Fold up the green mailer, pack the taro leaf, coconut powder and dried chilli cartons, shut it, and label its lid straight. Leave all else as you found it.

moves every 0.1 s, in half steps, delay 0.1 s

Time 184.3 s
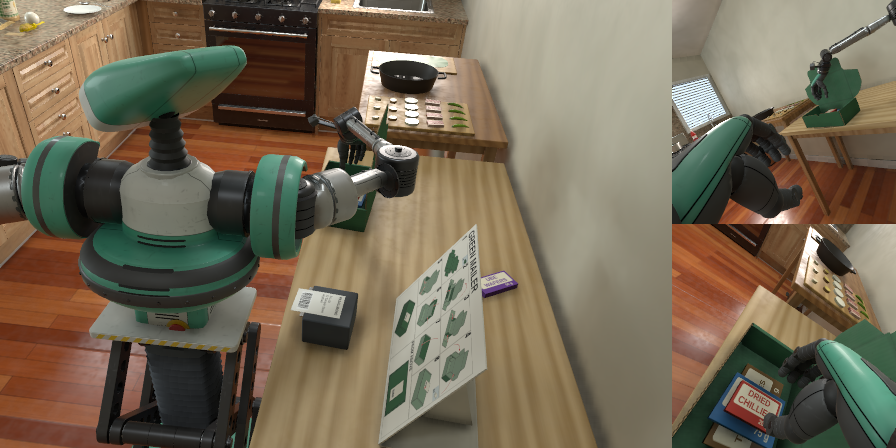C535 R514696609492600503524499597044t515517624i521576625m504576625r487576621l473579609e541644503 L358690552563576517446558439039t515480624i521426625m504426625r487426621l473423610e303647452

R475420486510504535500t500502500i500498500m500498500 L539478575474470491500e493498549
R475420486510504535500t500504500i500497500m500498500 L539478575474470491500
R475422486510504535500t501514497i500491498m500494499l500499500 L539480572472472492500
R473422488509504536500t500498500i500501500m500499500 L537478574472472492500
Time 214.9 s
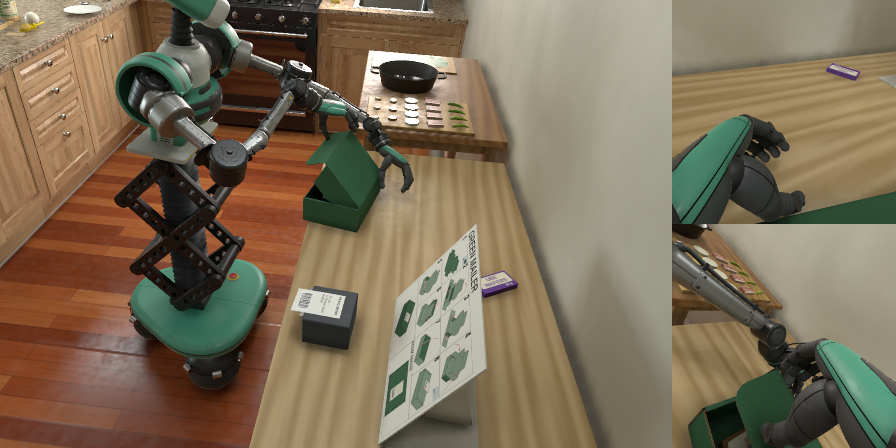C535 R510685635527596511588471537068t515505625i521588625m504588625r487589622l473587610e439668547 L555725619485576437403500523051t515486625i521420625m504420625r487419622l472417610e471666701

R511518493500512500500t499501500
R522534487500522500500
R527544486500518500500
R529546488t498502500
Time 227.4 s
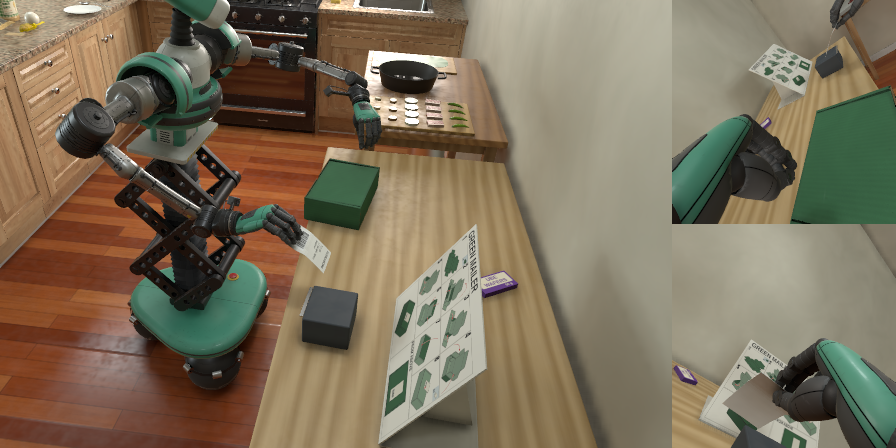C535 R485693510584551481549414489000t515543624i521555625m505554625r487549620l472552609e370636513 L529695634508594467477534591000t514458623i521449626m504450625r487449621l472447609e463658732

R527500604t501511496i499492497m500494497 Lt501497499
R527500604500500500500
R528500603500502500500
R528500603
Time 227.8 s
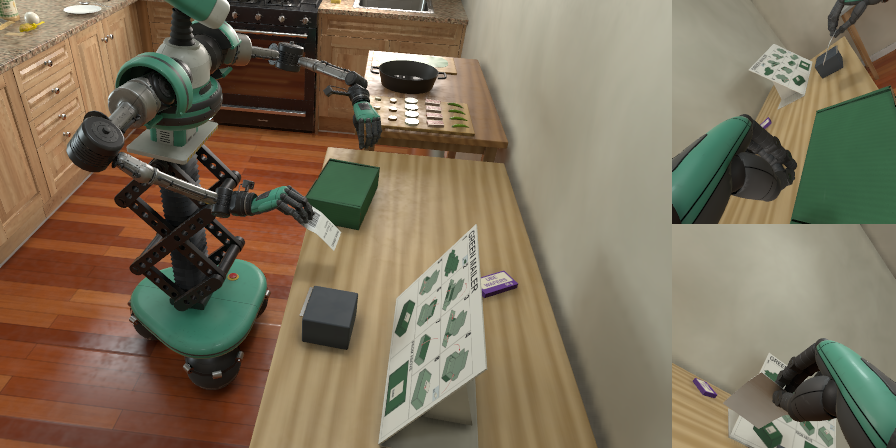C535 R492693532584550481549413489000t515543624i521554625m505553625r487549620l472552609e376646512 L529695634508594467477534591000t514458623i521449626m504450625r487449621l472447609e463658732

R527500601
R527500601500502500500e552568513
R528500603e561572520
R528500603e565572529
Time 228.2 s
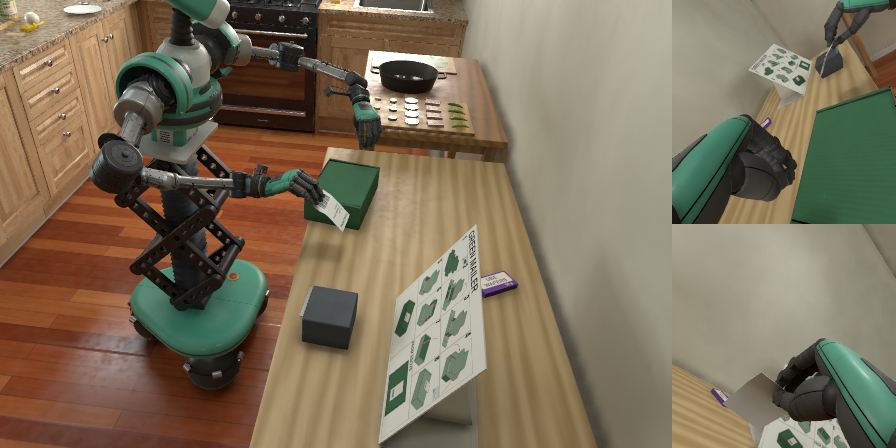C535 R497693551584550479549413488000t515543624i521554625m504553625r487549620l472552609e384657514 L529695634509594467477534591000t514458623i521449626m504450625r487449621l472447609e463658732

R527502601500502500500
R527500601
R527502601500502500500
R528500603
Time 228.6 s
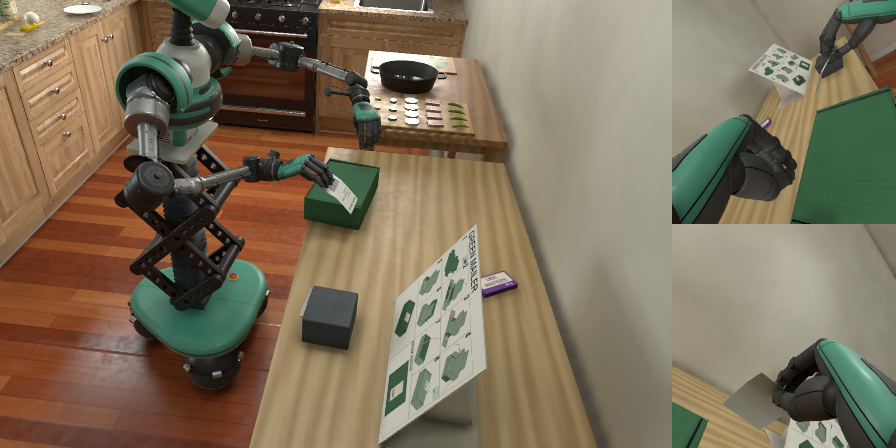C535 R504693576584550478548413488000t515543624i521554625m504553625r487549620l472552609e401678525 L529695634509594467477534591000t514458623i521449626m504450625r487449621l472447609e463658732

R528500603500502500500
R527500601e567548575
R527502601500502500500e566540580
R528500603e561534586
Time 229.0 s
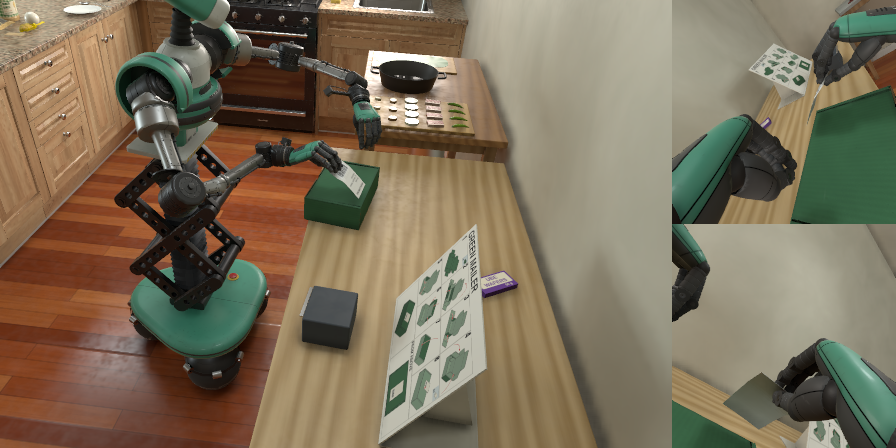C535 R510694598583550477548413487000t515543624i521554625m504553625r487549620l472552609e416689541 L529695634508594467477534591000t514458623i521449626m504450625r487449621l472447609e463658732

R526500596e549528584
R515500560e528514553
R503500521
Rt501510496m500494496
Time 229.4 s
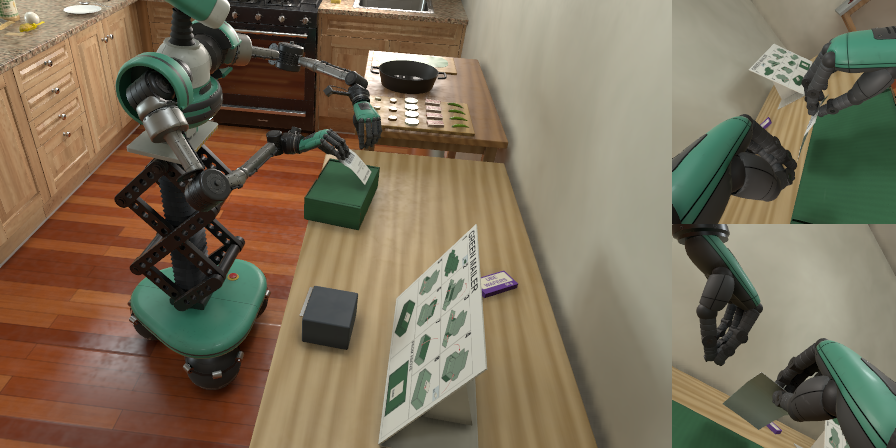C535 R514694615583550476548413487000t515543624i521554625m504553625r487549620l472552609e423693553 L529695634508594467477534591000t514458623i521449626m504450625r487449621l472447609e463658732

hold
hold
hold
R495514496493496502500
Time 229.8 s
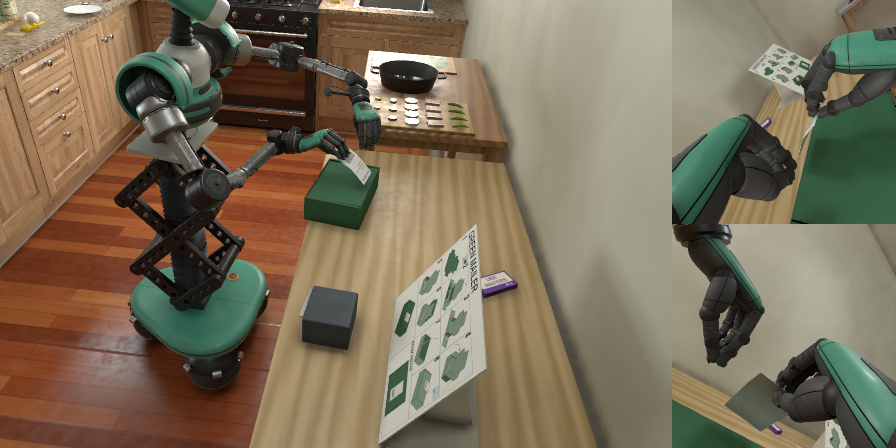C535 R514694615583550476548413487000t515543624i521554625m504553624r487549620l472552609e423693553 L529695634508594467477534591000t514458623i521449626m504450625r487449621l472447609e463658732

R491528492486492504500
R485530496489492504500
R482526500493496502500
R478528505
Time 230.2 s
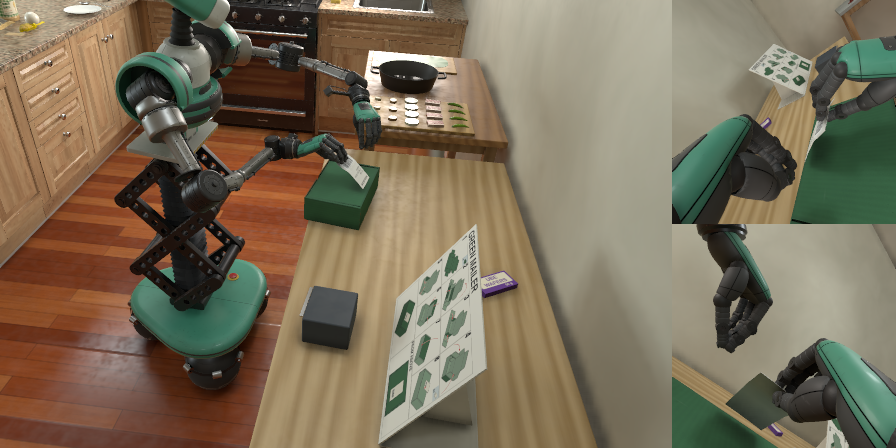C535 R512699614583550477550414496000t515543624i521554625m504553624r487549620l472552609e420692549 L529695633508594467477534591000t514458623i521449626m504450625r487449621l472447609e463658732

R476528506
R479528506
R483526504
R489518504
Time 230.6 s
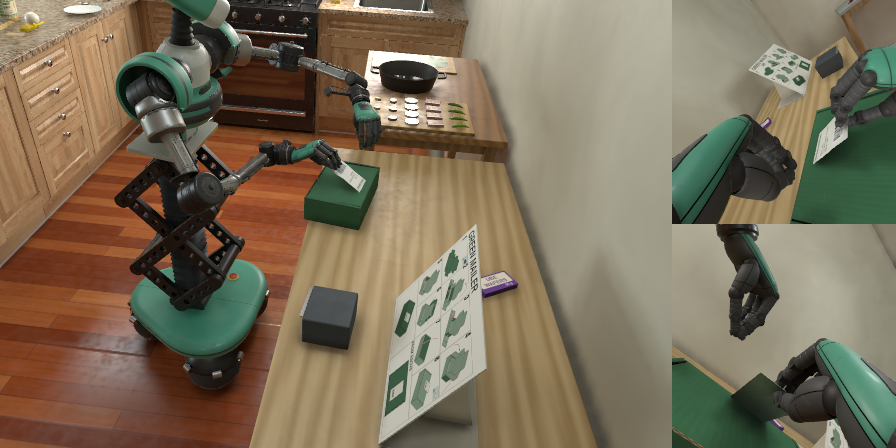C535 R507705615583550476551414497000t515543624i521554625m504553624r487549620l472552609e417695550 L529695634508594467477534591000t514458623i521449626m504450625r487449621l472447609e463658732

hold
hold
hold
R490502499500496500500 L486514470
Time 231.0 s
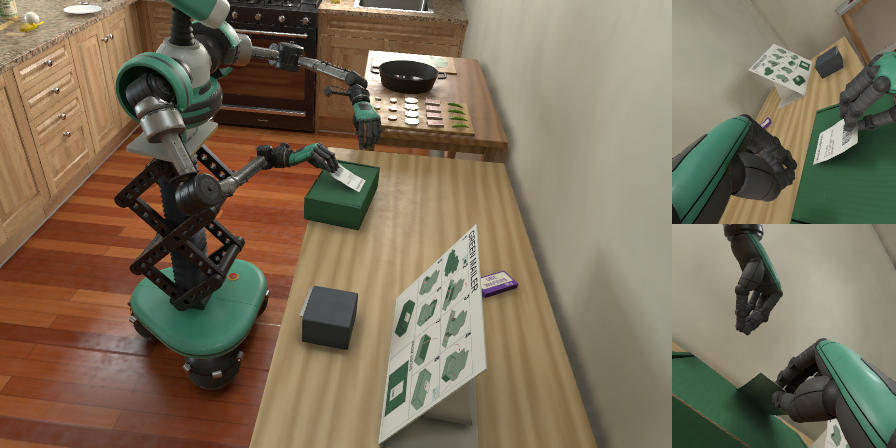C535 R507707615583550476551414496000t515543624i521554625m504553624r487549620l472552609e417695550 L529695634508594467477534591000t514458623i521449626m504450625r487449621l472447609e463658732

R482506500e494494485 L472526437
R482514500500496500500 L465532423
R489522501 L467532428
R490528502 L471536436
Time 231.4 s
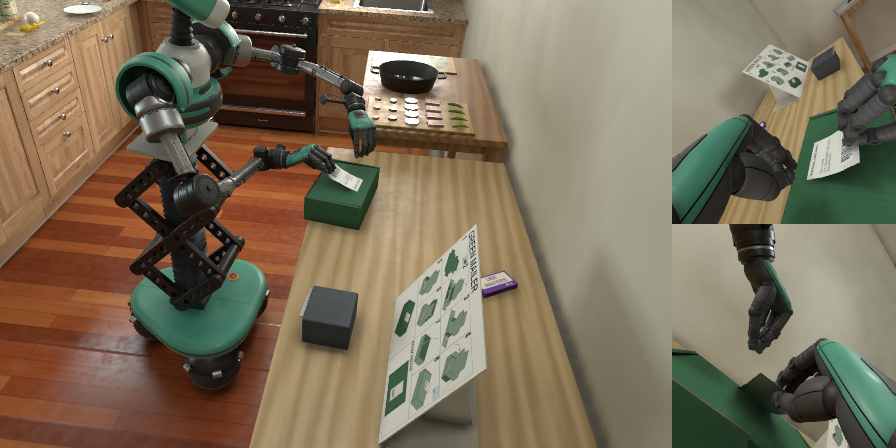C535 R504709615584550479551414498000t515543624i521554625m504553624r487549620l472552609e415695549 L524701621508594467477534591000t514458623i521449626m504450625r487449621l472447609e466660725

R492524504 L474534447e512506471
R496514502 L485520469
L493508489
R499500502t501511496i499491496 L497512500
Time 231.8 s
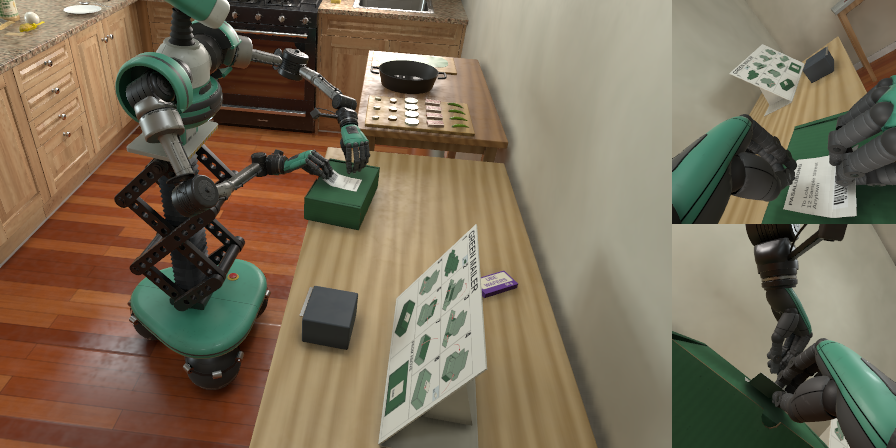C535 R502713616584550479551414498000t515543624i521554625m504553624r487549620l472552609e415696549 L519706612508594467477534591000t514458623i521449626m504450625r487449621l472447609e468661721

L496524502
L495532503
L493534502
L493532502
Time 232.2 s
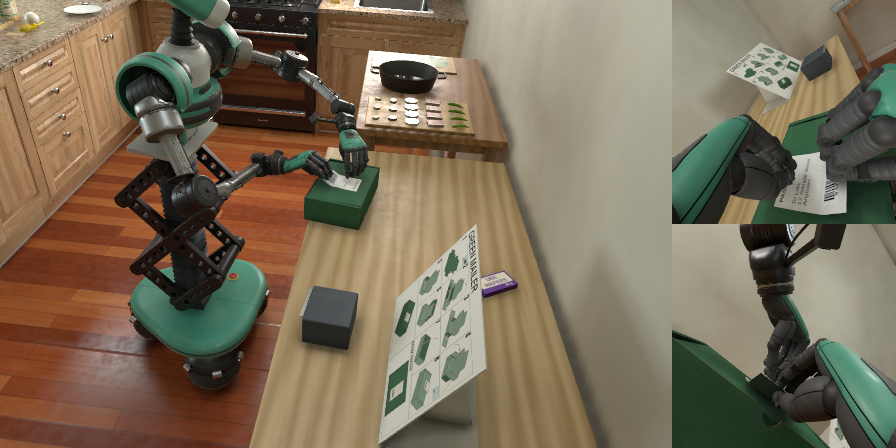C535 R502713616584550478551414498000t515543624i520554625m504553624r487549620l472552609e414696549 L518712612508594467477534591000t514458623i521449626m504450625r487449621l472447609e466664721

L493530502
L495520503t501492497i499506497m501502499
L496518502t503479491i498514494m501506497
R500498500 Lt506469482i498522489m501511495
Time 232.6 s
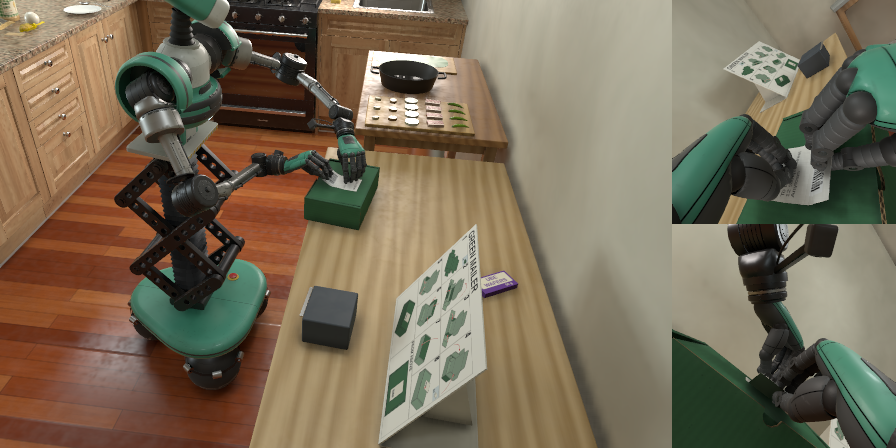C535 R502713616584550478551414498000t515542624i520554625m504552624r487549620l472552609e415696549 L517715613509594466477535591000t514454622i521448626m504449625r487449621l472447609e466666722

Lt506469481i498523489m501511494
Rt501509497i500494497m500496498
Rt500503499i500498499m500499499 Lt507470482i498523489
Rt500499500i500501500m500501500r500501500l500501500
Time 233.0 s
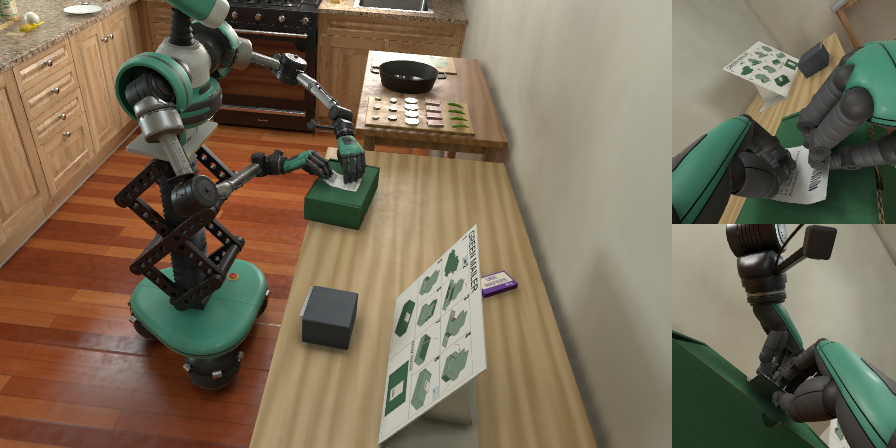C535 R502713616584550479551414498000t515542624i520554625m504552624r487549620l472552609e415696549 L517715612509594466477535591000t514451621i521448626m504449624r487449621l472447609e466666721

Rt500498500i500501500m500501500r500502500l500502500
Rt500498500i500502500m500502500r500503500l500503500 Lt506471482
Rt500498500i500503500m500503500r500503500l500503500
Rt500494499i500505500m500505500r500507500l500506500
